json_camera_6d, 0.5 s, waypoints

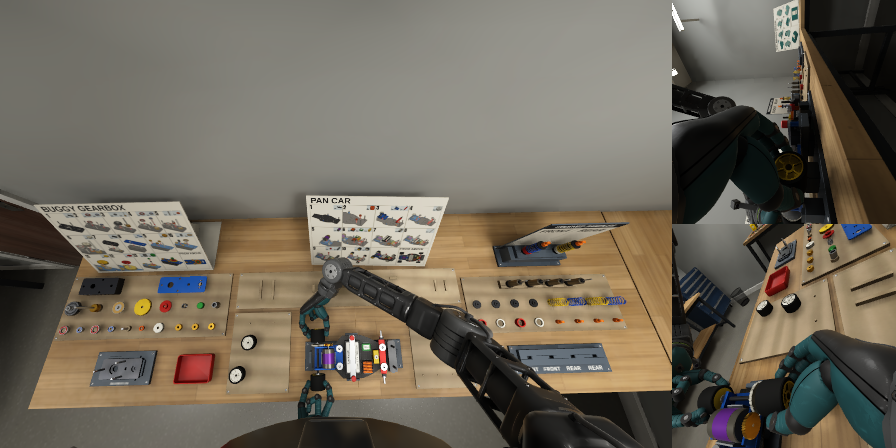R -62 346 767, 18 98 11, -94 14 31, 41, tips 13 15 125, 25 71 125, 7 72 125, -10 44 56. L -52 480 711, 15 -67 73, -94 12 31, 41, tips 16 -15 124, 25 -71 126, 6 -71 126, -11 -43 56. Base. Head 0 69. Camera 887, 0 -36 -93
{"right": {"position": [-0.062, 0.346, 0.767], "rotation": [-0.283, 0.162, -0.945, -0.942, 0.139, 0.306], "gripper": 0.041, "thumb": [0.013, 0.015, 0.125], "index": [0.025, 0.071, 0.125], "middle": [0.007, 0.072, 0.125], "ring": [-0.010, 0.044, 0.056]}, "left": {"position": [-0.052, 0.480, 0.711], "rotation": [0.299, 0.734, 0.610, -0.942, 0.124, 0.313], "gripper": 0.041, "thumb": [0.016, -0.015, 0.124], "index": [0.025, -0.071, 0.126], "middle": [0.006, -0.071, 0.126], "ring": [-0.011, -0.043, 0.056]}, "base": [0.000, 0.000, 0.000], "head": [-0.002, 1.201]}

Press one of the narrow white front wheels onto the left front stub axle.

{"right": {"position": [-0.063, 0.318, 0.750], "rotation": [-0.284, 0.163, -0.945, -0.941, 0.142, 0.307], "gripper": 0.077, "thumb": [0.014, 0.001, 0.124], "index": [0.024, 0.093, 0.125], "middle": [0.007, 0.093, 0.125], "ring": [-0.010, 0.040, 0.064]}, "left": {"position": [-0.061, 0.491, 0.682], "rotation": [0.297, 0.738, 0.605, -0.942, 0.125, 0.311], "gripper": 0.060, "thumb": [0.015, -0.009, 0.124], "index": [0.024, -0.084, 0.125], "middle": [0.006, -0.084, 0.125], "ring": [-0.010, -0.040, 0.064]}, "base": [0.000, 0.000, 0.000], "head": [-0.005, 1.201]}
